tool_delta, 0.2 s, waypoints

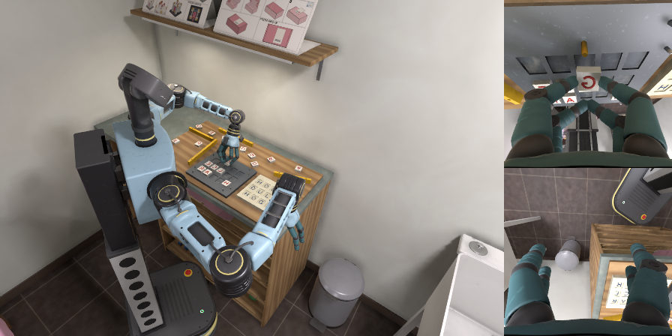R 143 804 629, 0 100 0, -83 0 55, 112, tips 19 -66 131, 19 66 131, -19 66 131, -19 -66 131. L -82 893 1125, -22 90 -38, 78 -7 -62, 23, tips 19 20 130, 19 -19 131, -19 -5 126, -19 4 126. Base. Camera 967, 3 64 77, 100 -5 0

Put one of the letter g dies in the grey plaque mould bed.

R500500500t500500500i500500500m500500500r500500500 L503500503500500500485t500473487i500539476m500525483r500474482 B500500500
